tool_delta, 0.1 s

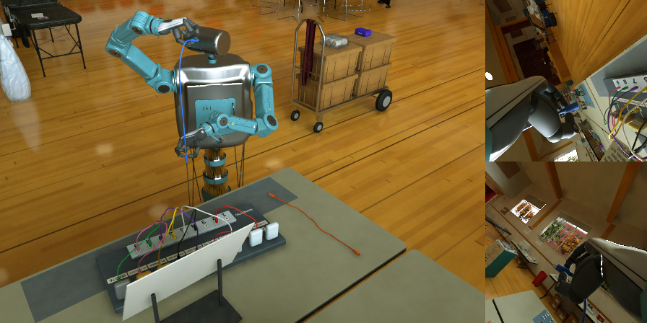R -169 450 1541, 70 67 -25, 62 -74 -24, 2, tips 19 33 107, 19 56 107, 6 45 62. L -229 887 1445, -16 43 -89, 98 0 -18, 7, tips 18 -29 106, 18 -59 108, 6 -43 74. Base. Camera 1244, 0 53 85, 100 0 0

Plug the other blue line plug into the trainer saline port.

R500500500500500500498t501507497i501493496m500500500 L500500500500500500494t500496500i501505500m500499500 B500500500
